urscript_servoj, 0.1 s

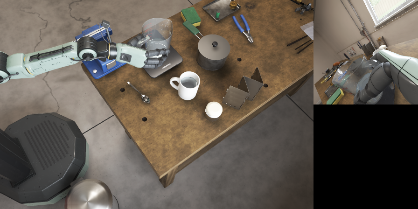R joints 26 5 98 -4 -30 81, 694 -258 125, 92 18 -36, 19 -98 0, 101, tips 19 -8 148, 26 116 152, 5 110 150, -16 113 145. Torso joints 735. Camera 273 -841 1008, 28 36 -89, 82 -58 2
servoj([0.4471, 0.0863, 1.7178, -0.0776, -0.5266, 1.4220])
rq_move(31)
set_thumb([0.019, -0.008, 0.148])
set_index([0.026, 0.116, 0.152])
set_middle([0.005, 0.110, 0.150])
set_ring([-0.016, 0.113, 0.145])
set_torso([0.735])

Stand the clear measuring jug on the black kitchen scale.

servoj([0.4156, 0.1018, 1.6982, -0.1051, -0.5237, 1.4504])
rq_move(64)
set_thumb([0.023, 0.028, 0.150])
set_index([0.026, 0.100, 0.154])
set_middle([0.005, 0.102, 0.150])
